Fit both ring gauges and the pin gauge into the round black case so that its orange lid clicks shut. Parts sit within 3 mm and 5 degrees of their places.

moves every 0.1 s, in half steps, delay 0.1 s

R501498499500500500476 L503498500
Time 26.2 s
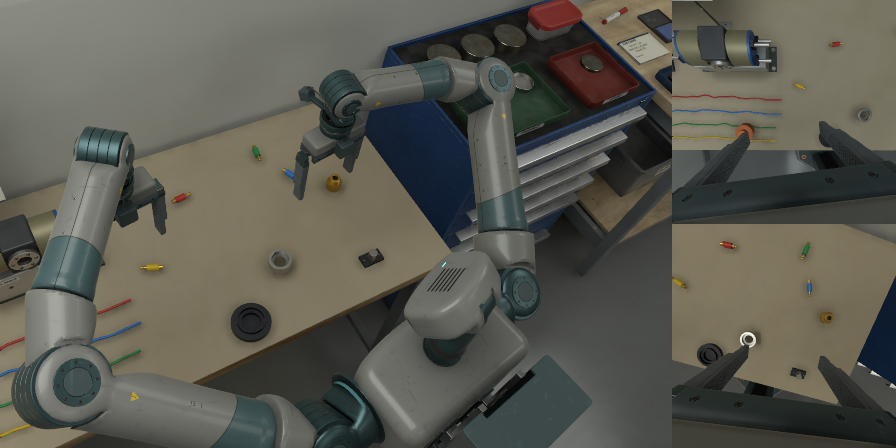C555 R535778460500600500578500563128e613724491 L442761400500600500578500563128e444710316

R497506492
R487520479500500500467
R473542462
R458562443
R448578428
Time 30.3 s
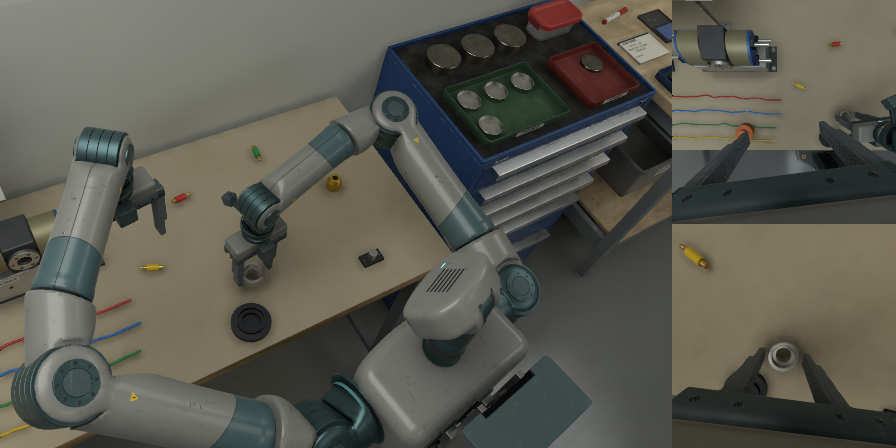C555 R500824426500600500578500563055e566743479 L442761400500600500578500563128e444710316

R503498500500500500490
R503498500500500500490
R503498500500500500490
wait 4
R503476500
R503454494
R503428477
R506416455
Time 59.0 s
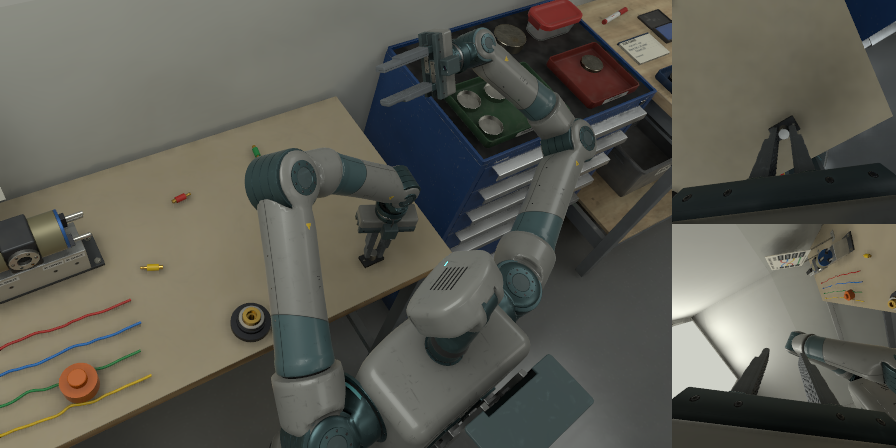C555 R553709467422493438530583453054e675759490 L571824445500600500599500514020e509712407

L500462497
L494432494
L484412487
L458406469e451454447
L431414450e430450435
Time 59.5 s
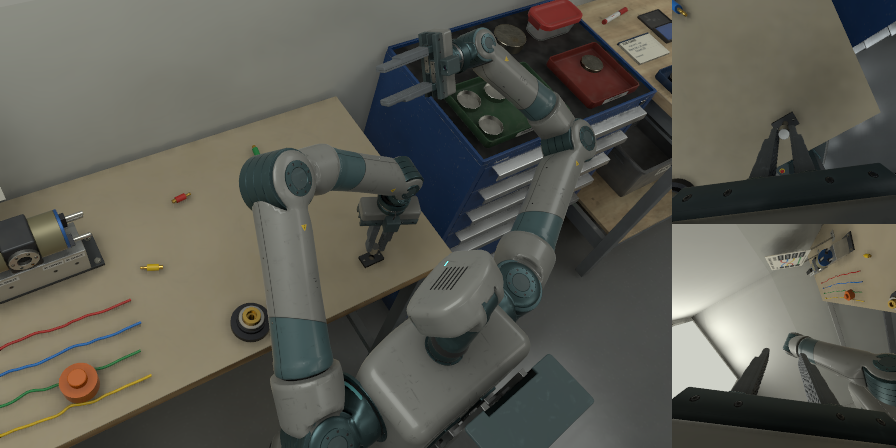C555 R553709467422493438530583453054e675759490 L569812444500600500599500514020e505707402

L406438430e410456423
L389460419500498500500e396466418
L380480413e390480415
L376490412e390488412
L374498410e391494408
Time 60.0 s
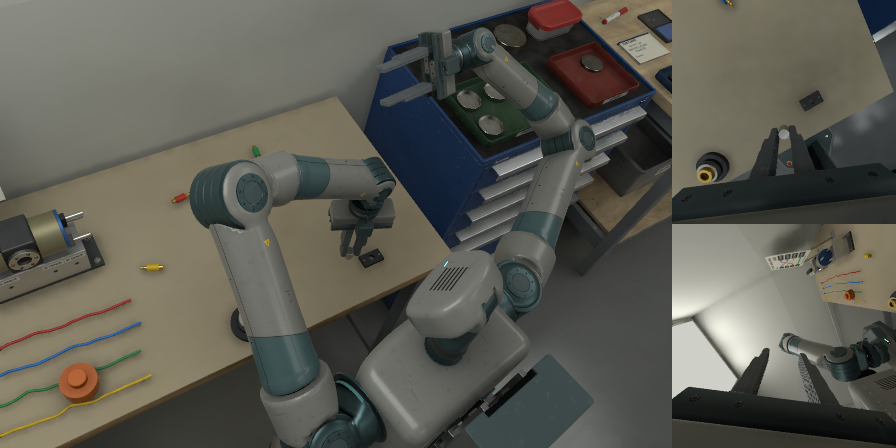C555 R553709467422493438530583453054e675759490 L548804430500600501599500515020e486699385

L376500409e391500402
L376500409e393506395
L376498409e396512386
L374500410e400518379
L374500410e403526374
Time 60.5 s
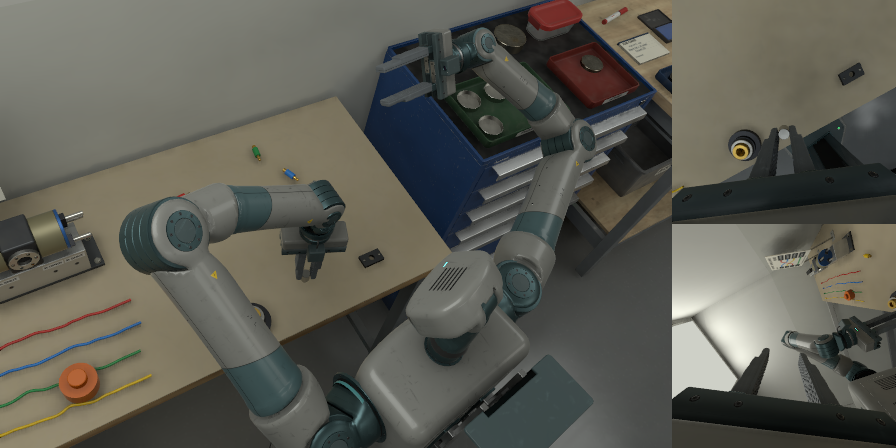C555 R553709467422493438530583453054e675759489 L524804413500600501599499515020e464700363

L380506413e410532375
L389512419e421538384
L413522435e440536413
L439528456e458532446
L468528476e476524479
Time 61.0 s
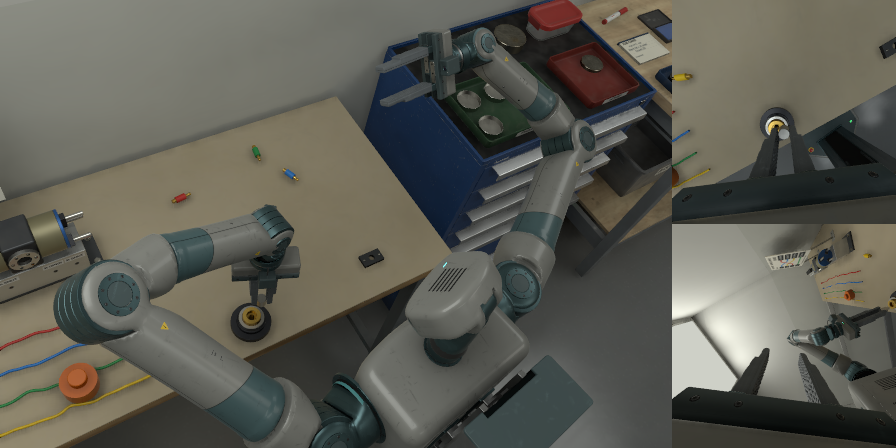C555 R553709467422493438530583453054e675759489 L504807399501600501599499515020e449707342

L484522487e487516496
L494514494e494510503
L499508496e496504504
Le499504504
hold
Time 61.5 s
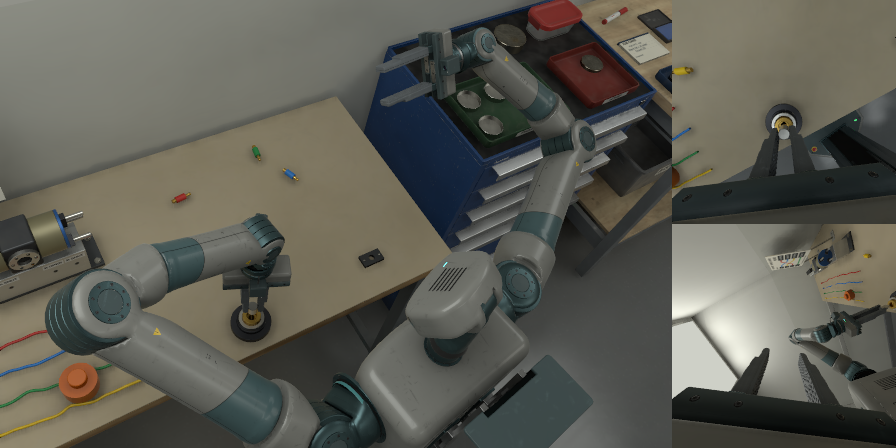C555 R553709467422493438530583453054e675759489 L502810398500600500599500515020e448708341

hold
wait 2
L499502499
L499506499499500501500
L500512497
L500518497
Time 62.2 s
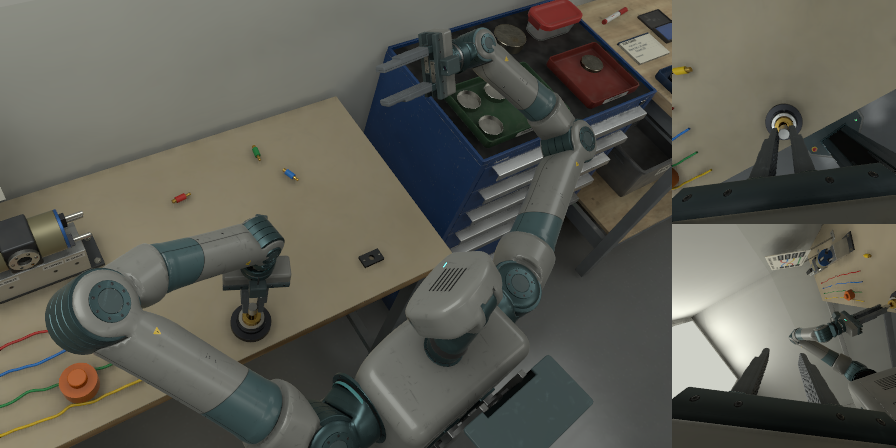C555 R553709467422493438530583453054e675759489 L502811398499600499599501515020e448709342

L500520497
L500520497
L500518497
L500516497
L500516497e500506511
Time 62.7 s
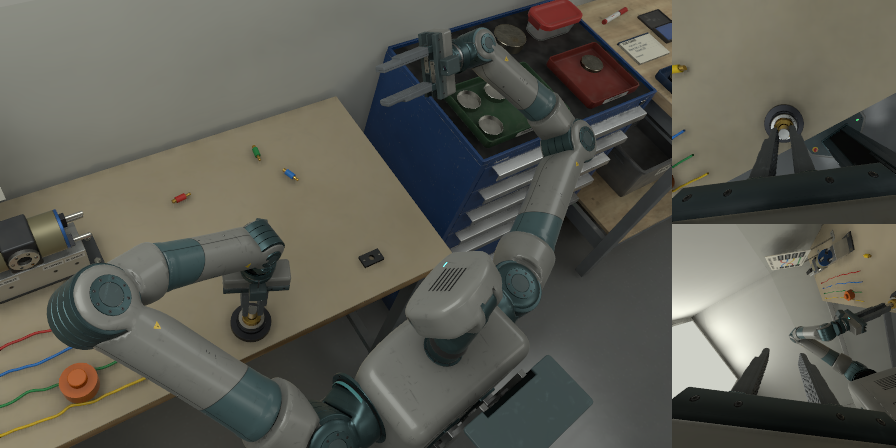C555 R553709467422493438530583453054e675759489 L502815398499600499599501515020e447711345

L500516497e500504511
L500516497
L500514497
hold
hold
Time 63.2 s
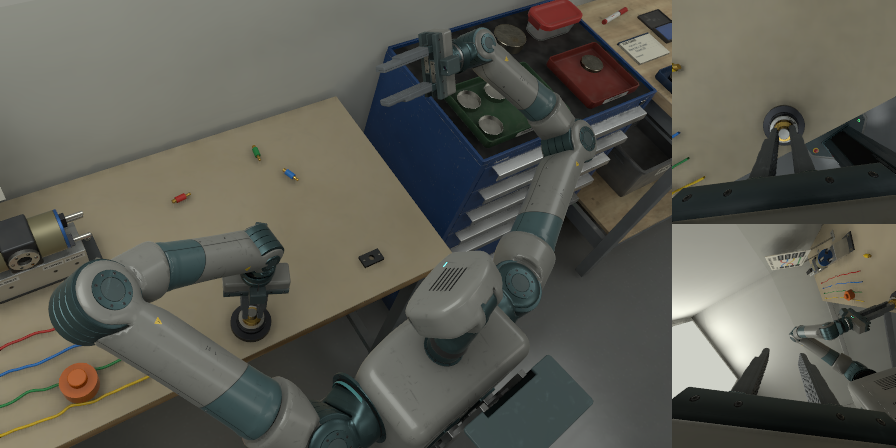C555 R553709467422493438530583453054e675759489 L502818398499600499599501515020e447712347

hold
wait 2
L500498497500500500523
L500494497
L499476496
L492454494500498500517
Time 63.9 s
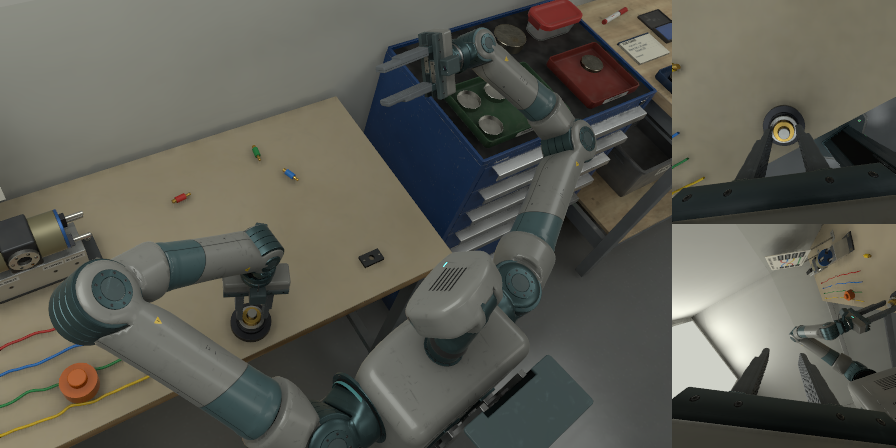C555 R553709467422493438530583453054e675759489 L502818398499600499599501515043e447711346

L469440483500494500500
L441438469500488500500e482494402
L411450453501484499500e471512374
L387466440501480499500e464532358
L373482434500478500500e458554356
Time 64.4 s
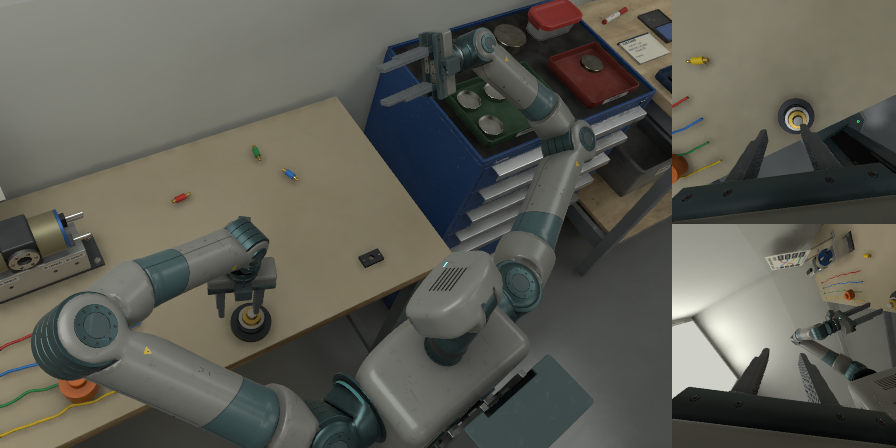C555 R553709467422493438530583453054e675759489 L490807392500600500598500522060e443711327

L367492432500478500500e454586360
L364498432499478501500
L364500432499478501500e467602373
L363500430499478501500e478600381
L365500429500478503500
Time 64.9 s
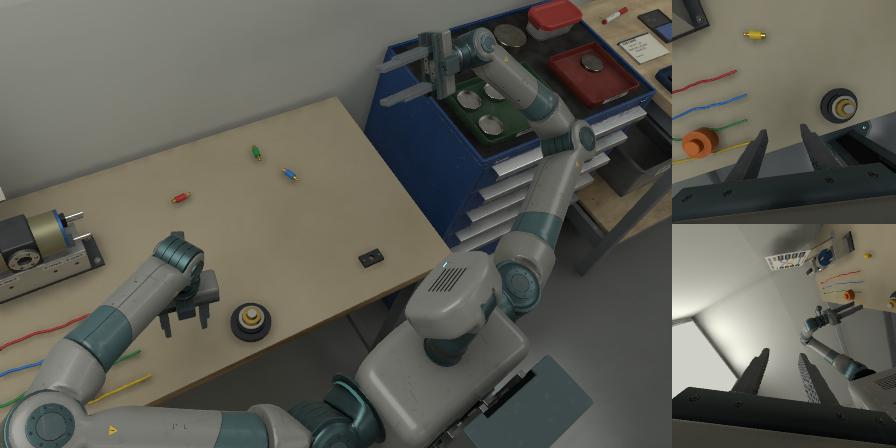C555 R553709467422493438530583453054e675759489 L464806379501600500593499536060e436729299

L365500429500476503500
L363500430500476503500
L364500432499476501500e509554426
L364502432499478501500
L370508434499478501500
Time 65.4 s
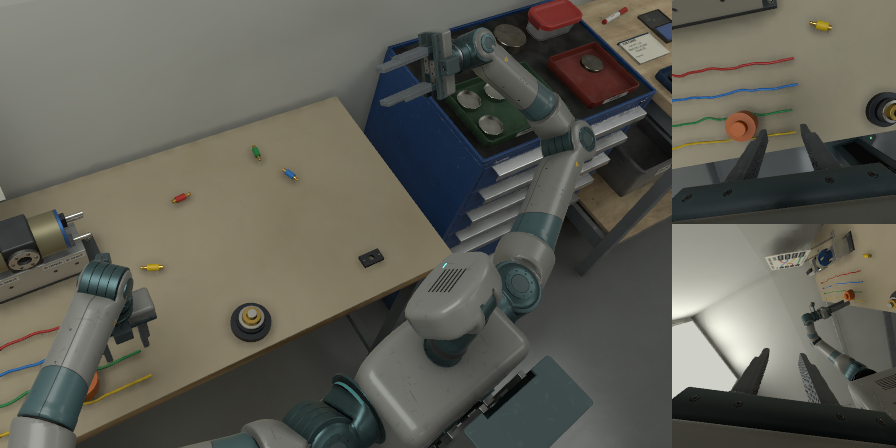C555 R553709467422493438530583453054e675759489 L438806366501600501586499550060e437744281

L381514440499480501500
L407522452497482503500
L435528466499488504500
L465526481499492504500
L486520491
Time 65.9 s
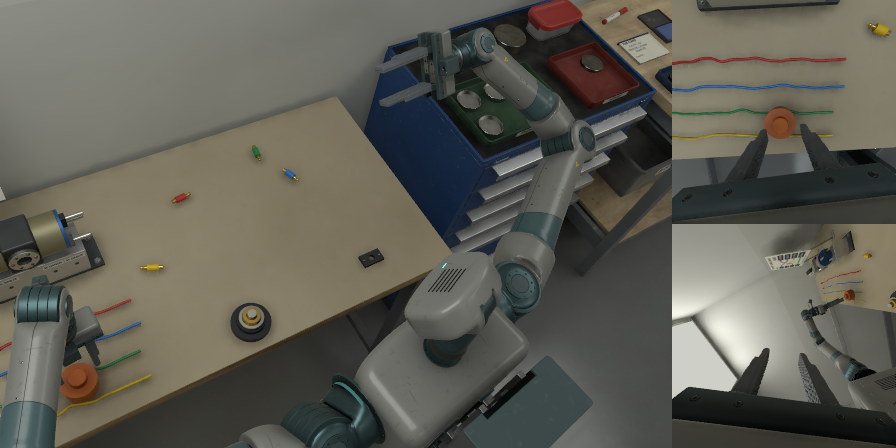C555 R553709467422493438530583453054e675759489 L420811358501600500581499559060e438751274

L496514496
hold
hold
hold
hold
hold
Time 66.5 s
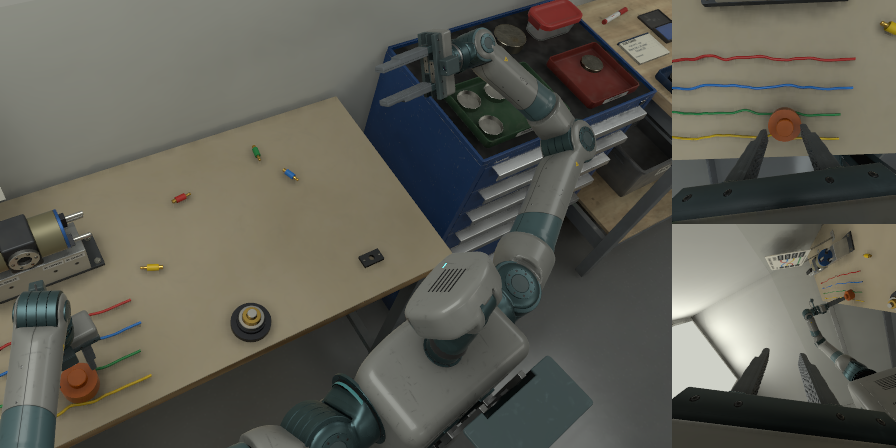C555 R553709467422493438530583453054e675759489 L419813357500600500580500560060e438752274

hold
L503500500
hold
hold
L503498500
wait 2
L503516500
L503534500
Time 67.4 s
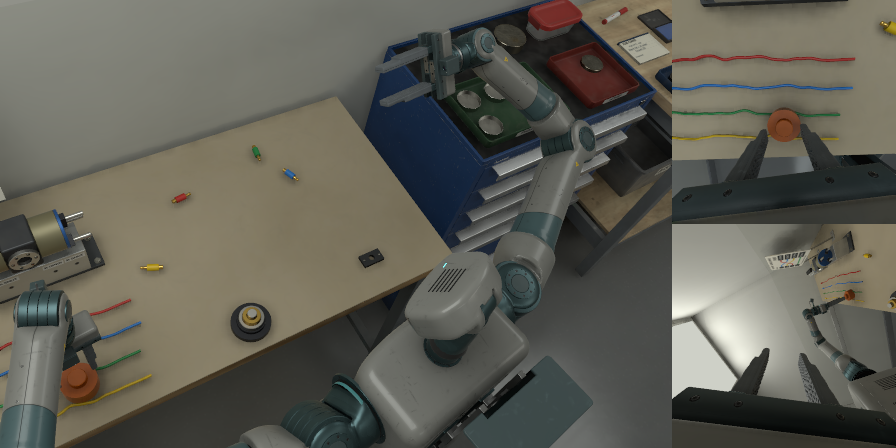C555 R553709467422493438530583453054e675759489 L420813358500600500580500560060e438752274

L503546500
L501542501
L500530500
L501516501501500499460
L501506499501500499460
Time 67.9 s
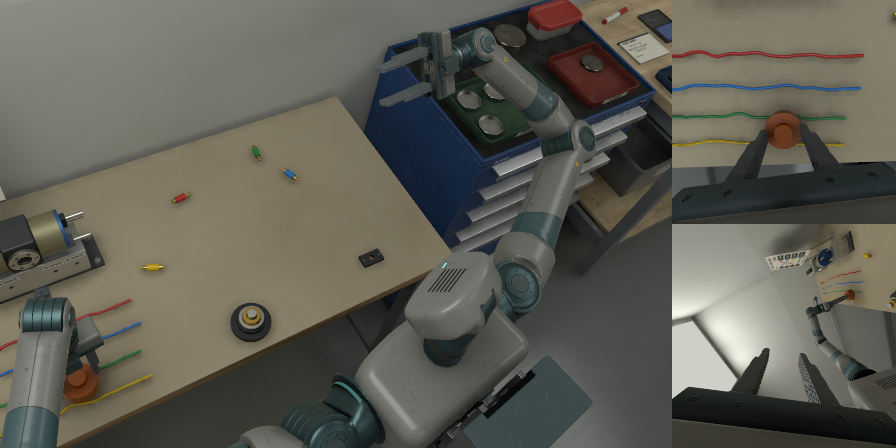C555 R553709467422493438530583453054e675759489 L420821358500600500580500560055e437754274

L501500499500500500460
L501498499500500500490
L501498499500500500490
L501498499500500500490
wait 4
L501476499
L503452500
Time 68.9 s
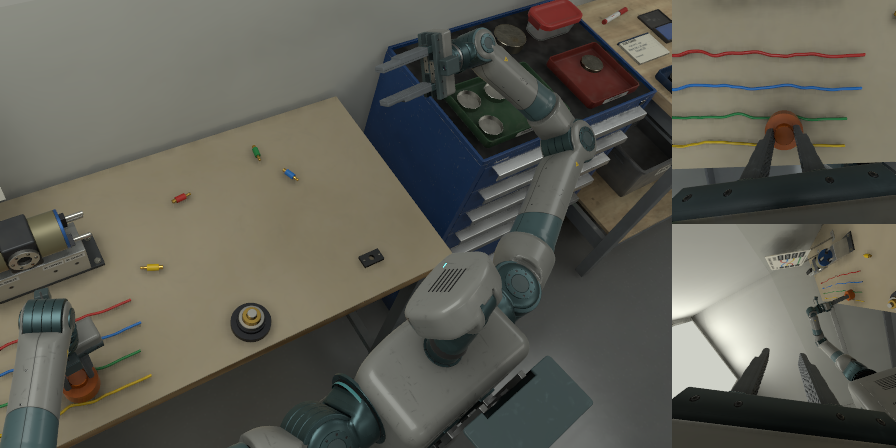C555 R553709467422493438530583453054e675759489 L420821358500600500580500560035e437754274

L510418504
L523398509
L549394521
L578408536
L604434548
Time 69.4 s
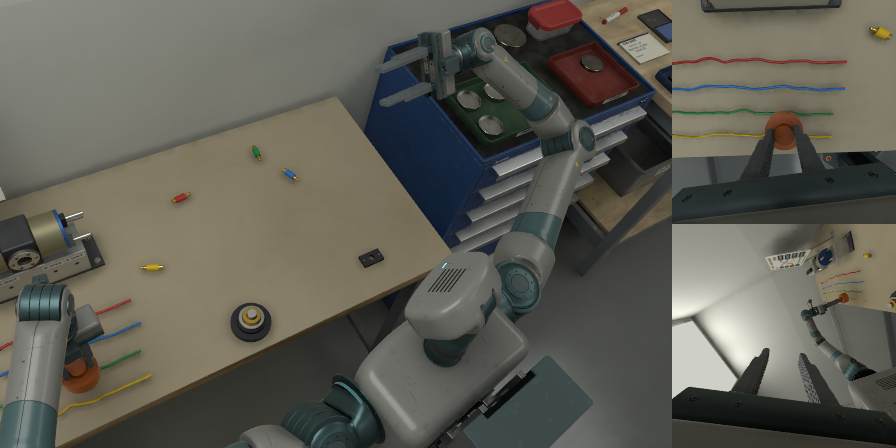C555 R553709467422493438530583453054e675759489 L424805360500600500580500560035e437748277

L620460556e493444552
L628480558e494440559
L631492561
L634498561
L634500561e497438588
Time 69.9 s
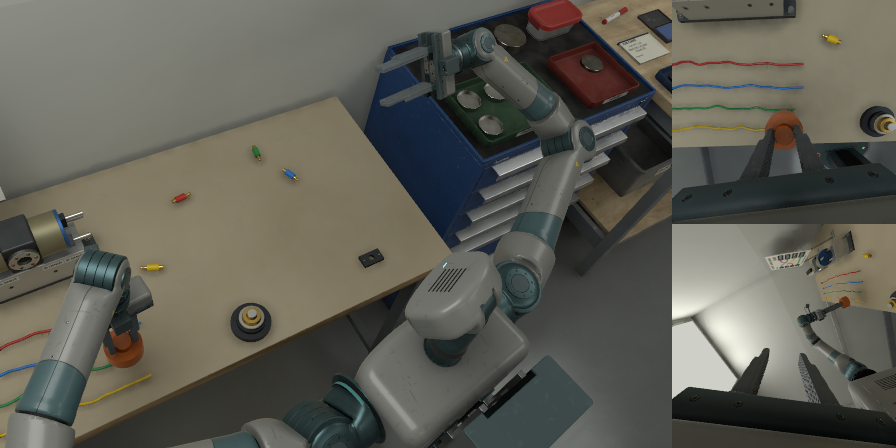C555 R553709467422493438530583453054e675759489 L447798371499600500580501560035e436737289

L634500561e501434595
L634500561e505432605
L634498561501502499500e509434615
L633500563e518432623
L633502563e525434630
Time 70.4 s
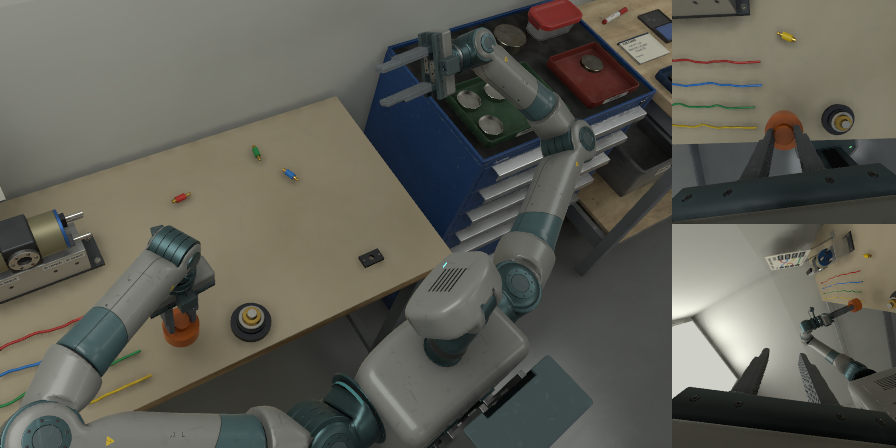C555 R553709467422493438530583453054e675759489 L472798383499600500580501560035e437723310

L633504563e532436634
L627508560e536444633
L614514553e536456625
L586522539e529476598
L558528524e518492569
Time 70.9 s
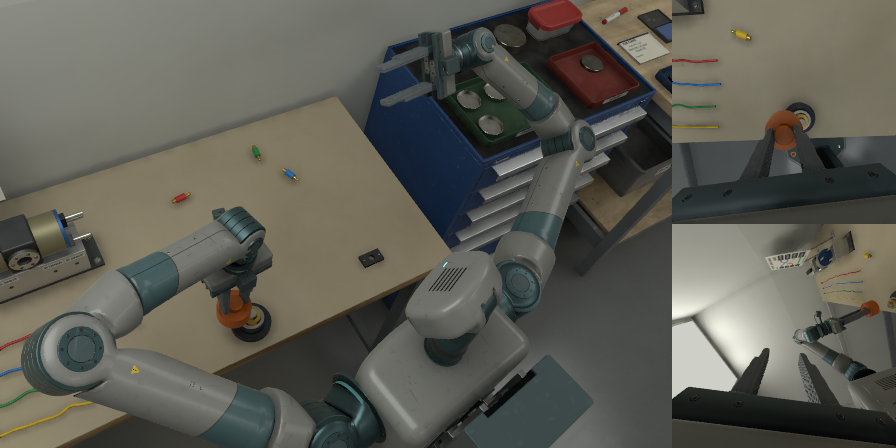C555 R553709467422493438530583453054e675759489 L496800395499600499581501559035e444712334

L531528511
L513522504
hold
L501508499
hold
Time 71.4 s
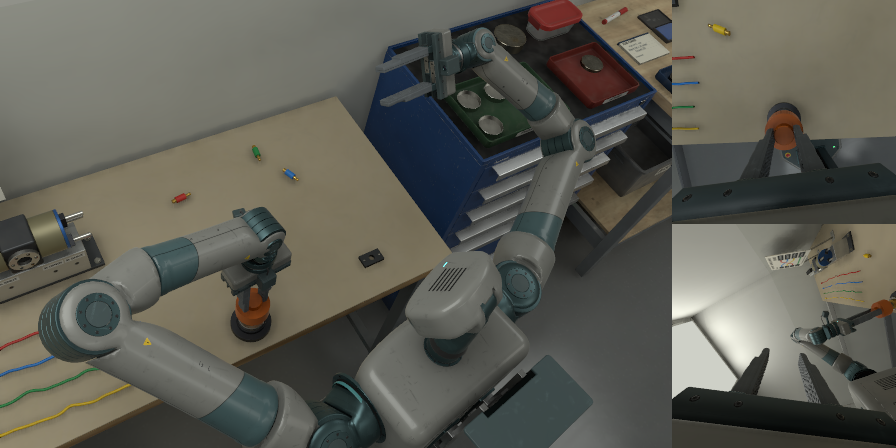C555 R553709467422493438530583453054e675759489 L502804398500600500580500559035e445712340

hold
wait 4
L499498496
hold
hold
hold
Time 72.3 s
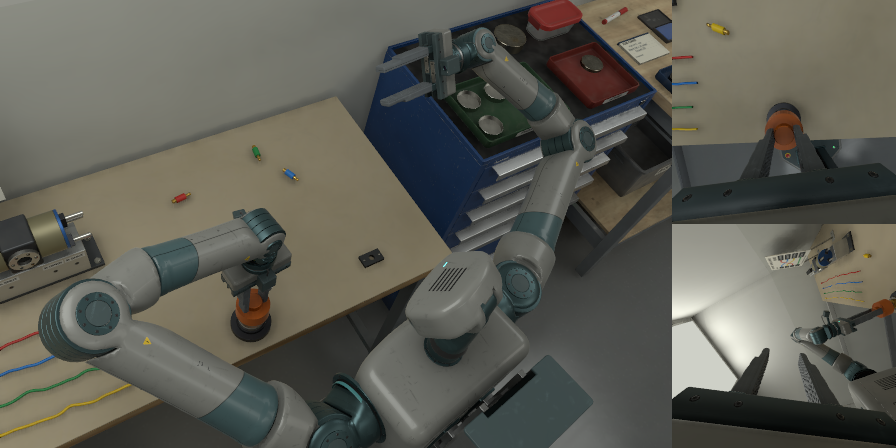C555 R553709467422493438530583453054e675759489 L502805398500600500581500559035e445713340

hold
L499510499
L499520499
L499536496
L499544496
L500544497e491520520
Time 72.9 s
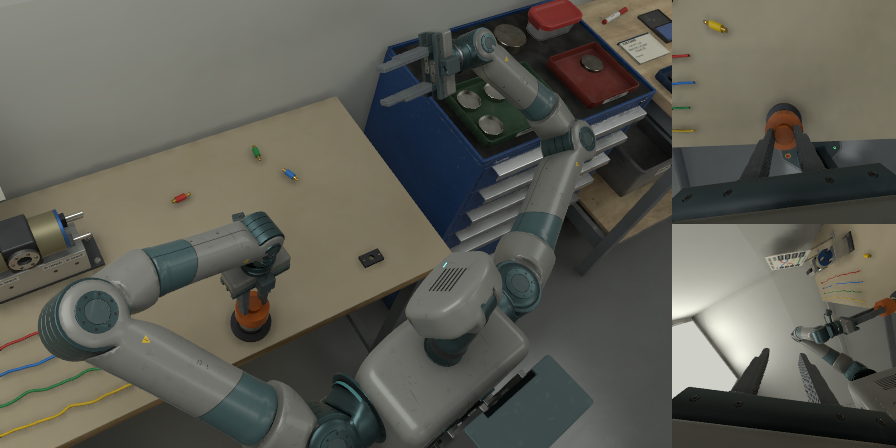C555 R553709467422493438530583453054e675759489 L502809398500600500581500559035e444715341

L500538497e494516520
L500530497e496512516
L500526497
L500522497
L500522497
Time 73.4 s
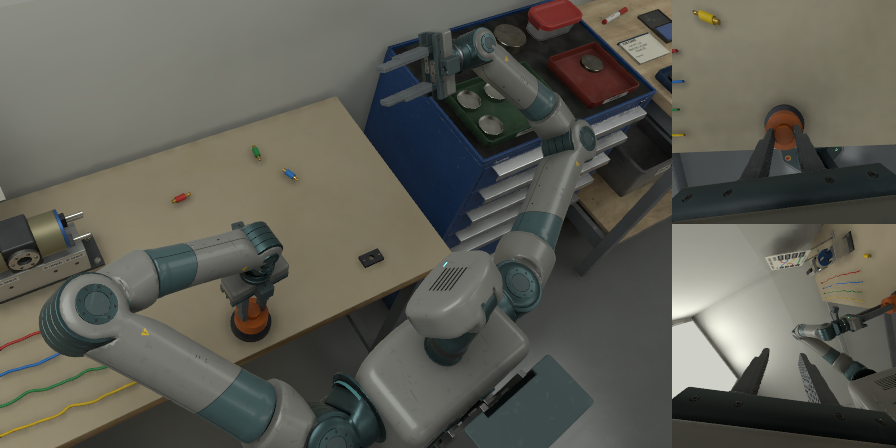C555 R553709467422493438530583453054e675759489 L502816398500600500581500559035e443718345

L500520497
L500518497
L500520497
L500522497
hold
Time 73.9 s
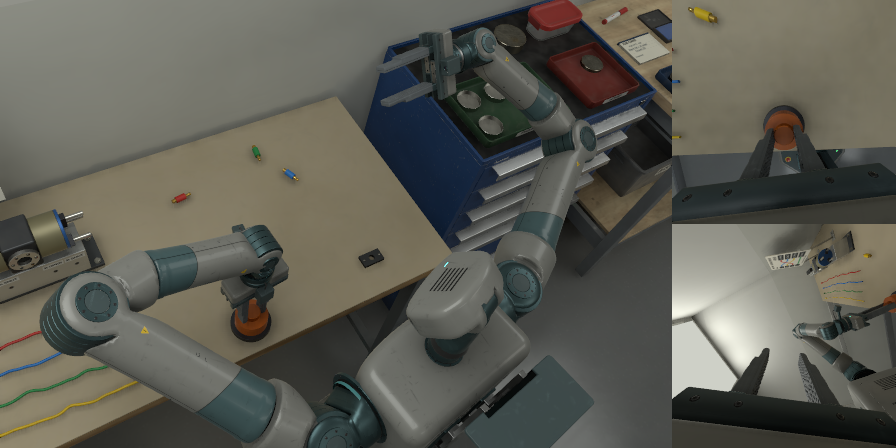C555 R553709467422493438530583453054e675759489 L502817398499600500581500559035e442719346

L500520497
L500512497
L500500497
L500494497
L500488497
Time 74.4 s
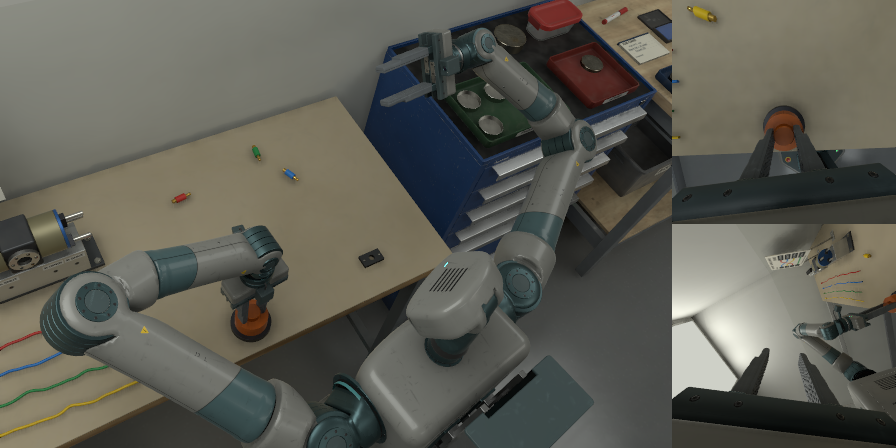C555 R553709467422493438530583453054e675759489 L502818398500600500581500559035e442719346

hold
L500486497
hold
hold
hold
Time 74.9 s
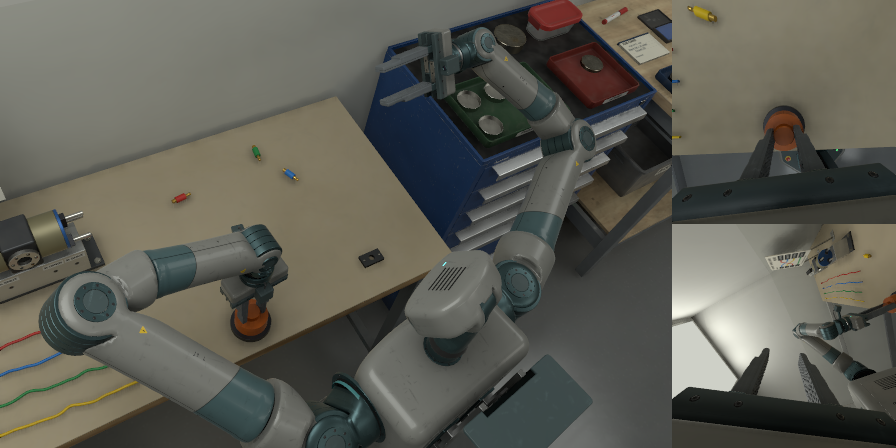C555 R553709467422493438530583453054e675759489 L502817398500600500581500559035e442719345

hold
L500494497500500500523
L500492497
L500476497e506486489
L500456497500500500522e509476480
L499420499e516460465
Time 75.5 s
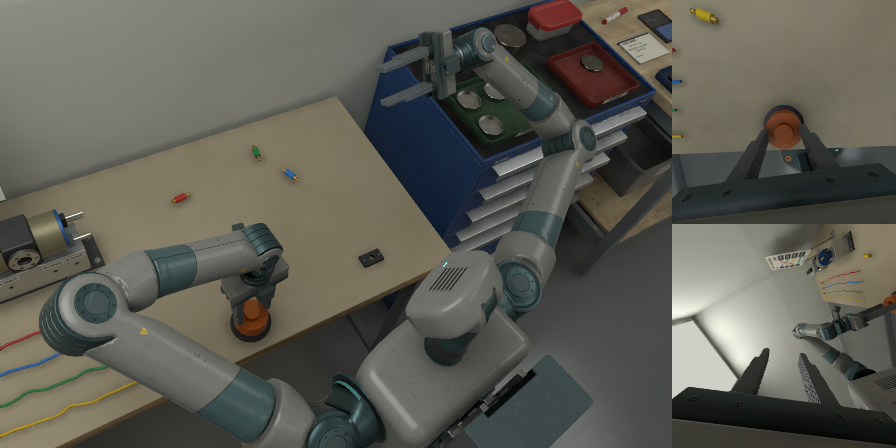C555 R553709467422493438530583453054e675759489 L502815398500600500581500559073e443717344

L500390497e519450453
L500370497e523446449
L501366496e524450451
L501386496e520460460
L501412496
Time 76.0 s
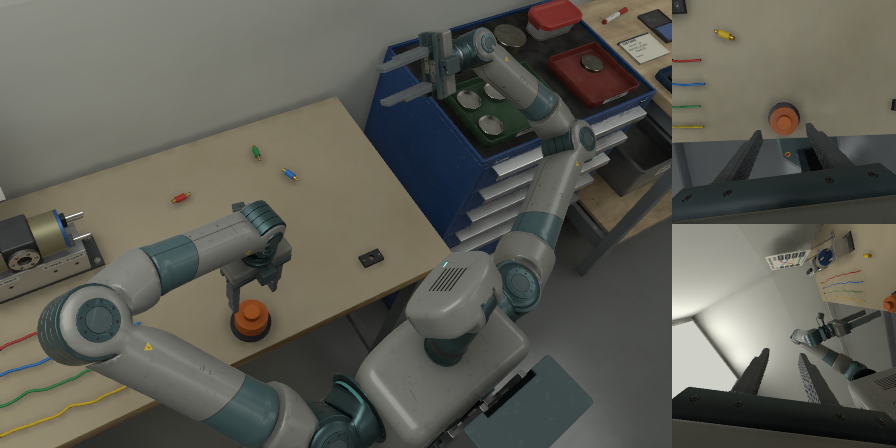C555 R553709467422493438530583453054e675759489 L502794398500600500580500559080e447707334

L500446497
L500472497
hold
hold
hold
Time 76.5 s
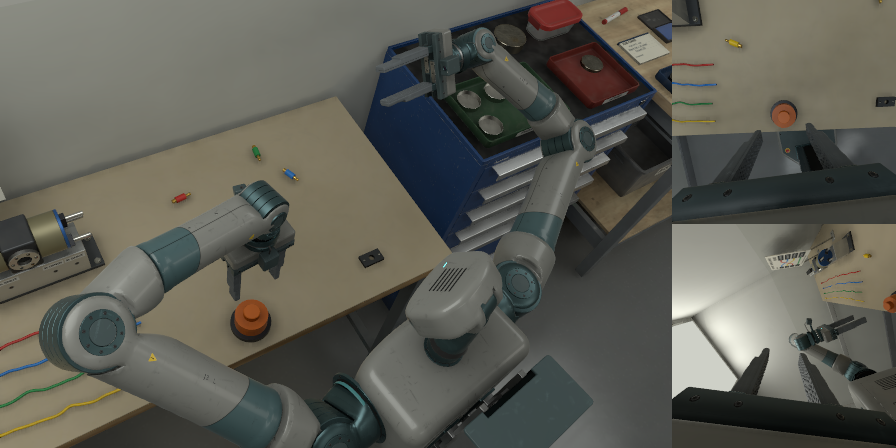C555 R553709467422493438530583453054e675759489 L502785398500600500581500559080e449705332

hold
hold
hold
hold
hold
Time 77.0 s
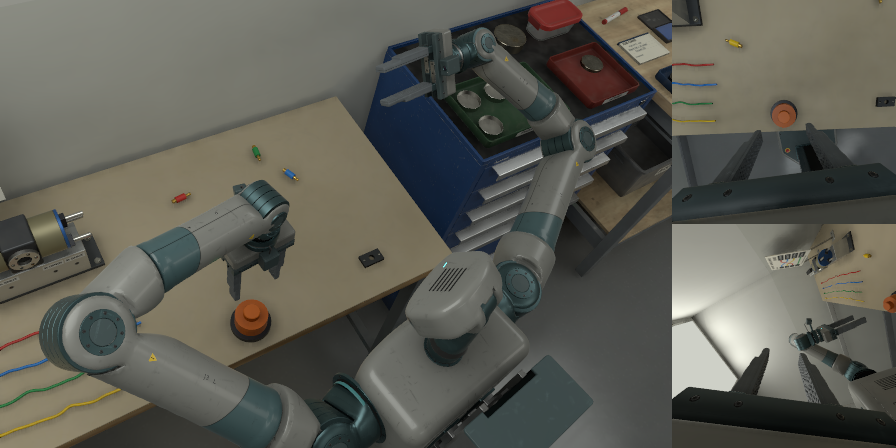C555 R553709467422493438530583453054e675759489 L502785398500600500581500559080e449705332

hold
hold
hold
hold
hold
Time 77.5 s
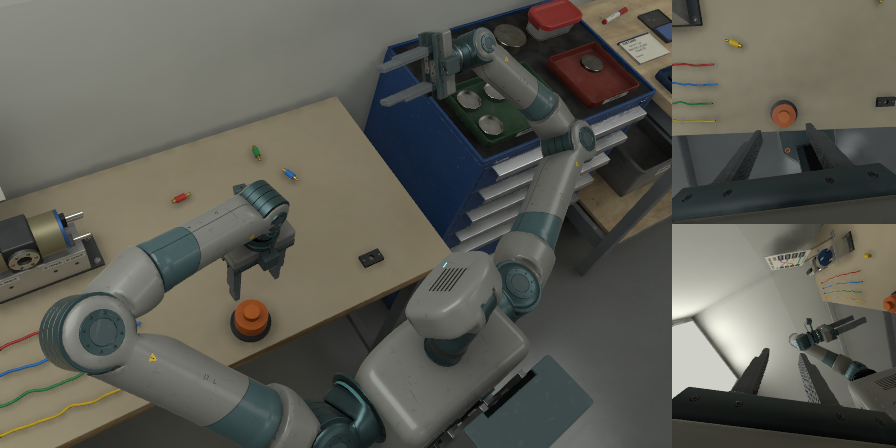C555 R553709467422493438530583453054e675759489 L502785398500600500581500559080e449705332

done
